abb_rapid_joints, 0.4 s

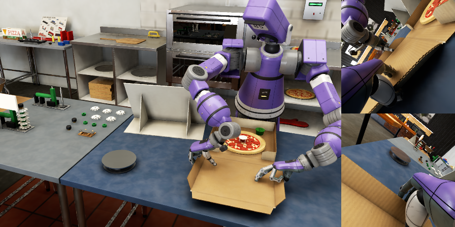R joints 111 32 -118 81 71 -97 151, 520 -294 851, -3 -9 -100, -14 -99 9, 55, tips -18 -24 109, 22 46 118, 4 47 117, -10 40 66. L joints 71 23 -50 65 96 -62 -92, 567 20 832, 27 -30 -92, 21 95 -25, 54, tips 19 -48 119, 22 -117 119, 3 -116 123, -10 -40 66. Torso joints 443. Base. Camera 1591 -199 1570, -90 -17 -41, -20 98 1
T_ROB_R: MoveAbsJ [111.2,32.5,-117.8,80.6,70.5,-97.3,150.8], vmax, fine, tool0;
T_ROB_R: g_MoveTo 54.9;
T_ROB_R: Set_thumb [-18.1,-23.7,108.8];
T_ROB_R: Set_index [21.5,45.6,118.4];
T_ROB_R: Set_middle [3.6,46.8,116.7];
T_ROB_R: Set_ring [-9.8,40.4,65.6];
T_ROB_L: MoveAbsJ [71.0,22.7,-49.5,65.1,95.9,-61.9,-92.5], vmax, fine, tool0;
T_ROB_L: g_MoveTo 53.5;
T_ROB_L: Set_thumb [18.6,-48.2,119.1];
T_ROB_L: Set_index [21.7,-117.1,119.0];
T_ROB_L: Set_middle [3.5,-116.2,123.4];
T_ROB_L: Set_ring [-10.1,-40.1,66.3];
Set_torso [443.1];
Set_base [0.0,0.0,0.0];

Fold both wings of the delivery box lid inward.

T_ROB_R: MoveAbsJ [111.1,32.3,-117.8,80.6,70.4,-97.6,151.2], vmax, fine, tool0;
T_ROB_R: g_MoveTo 34.6;
T_ROB_R: Set_thumb [-19.1,-23.7,108.8];
T_ROB_R: Set_index [20.0,40.8,116.2];
T_ROB_R: Set_middle [4.5,34.3,107.9];
T_ROB_R: Set_ring [-9.8,40.8,65.3];
T_ROB_L: MoveAbsJ [71.1,22.6,-49.7,65.2,95.5,-61.8,-92.1], vmax, fine, tool0;
T_ROB_L: g_MoveTo 37.3;
T_ROB_L: Set_thumb [19.0,-54.7,116.5];
T_ROB_L: Set_index [21.7,-110.6,122.4];
T_ROB_L: Set_middle [4.5,-110.7,126.1];
T_ROB_L: Set_ring [-9.4,-40.1,65.9];
